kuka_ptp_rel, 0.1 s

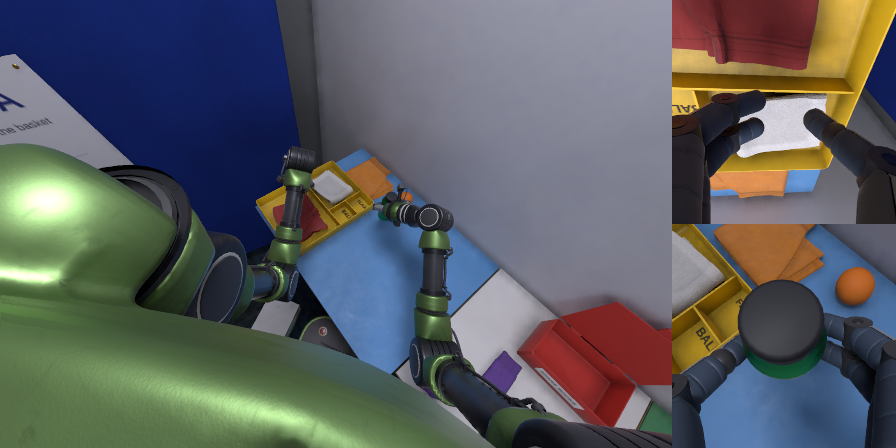R joints -19 8 105 46 -78 72, 594 47 164, 64 30 -71, 42 -91 0, 47, tips 0 -32 145, 12 32 146, -12 32 146. L joints 14 10 110 -25 -80 -135, 569 381 147, 21 -1 -98, 50 86 10, 29, tips 0 24 146, 12 -22 147, -12 -22 147. Torso joints 625. Base. Camera 94 29 834, 45 21 -87, 42 -91 0

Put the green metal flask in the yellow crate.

R: PTP_REL {A1 -1.03, A2 1.27, A3 -1.64, A4 -0.15, A5 0.57, A6 -0.20}
R: GRIP(31.9)
L: GRIP(28.4)
